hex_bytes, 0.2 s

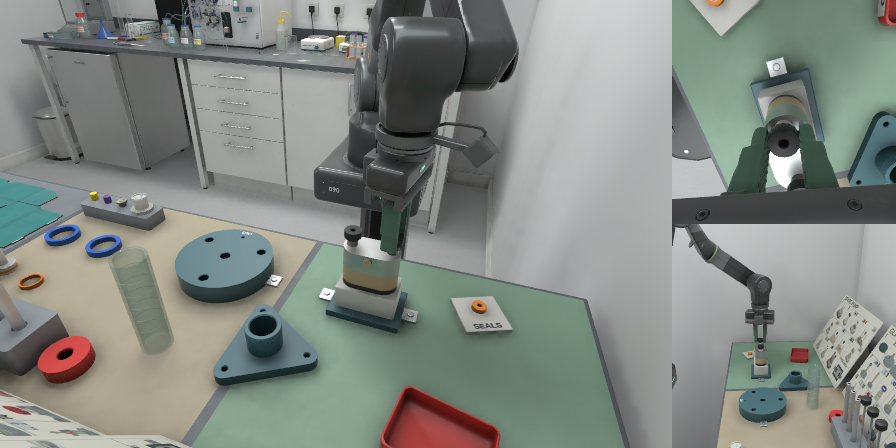R 83 292 424, 0 100 0, -49 0 -87, 23. Base. Camera 1279, 1 54 84, 100 -2 0

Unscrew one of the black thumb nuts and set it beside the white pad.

8098078008017FB2AEFF5800800800
